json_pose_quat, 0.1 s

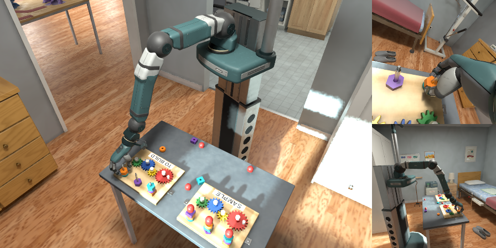R 674 72 53, 2 16 -99, 99 -13 0, 29, tips 15 24 124, 21 68 125, 4 67 125. Base. Camera 852 863 1020, -42 -61 -67, -82 57 -2
{"arm": {"position": [0.674, 0.072, 0.053], "rotation": [0.053, -0.749, -0.658, -0.059], "gripper": 0.029, "thumb": [0.015, 0.024, 0.124], "index": [0.021, 0.068, 0.125], "middle": [0.004, 0.067, 0.125]}, "base": [0.000, 0.000, 0.000]}

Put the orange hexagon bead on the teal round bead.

{"arm": {"position": [0.674, 0.072, 0.057], "gripper": 0.034, "thumb": [0.015, 0.020, 0.124], "index": [0.021, 0.072, 0.125], "middle": [0.004, 0.071, 0.125]}}
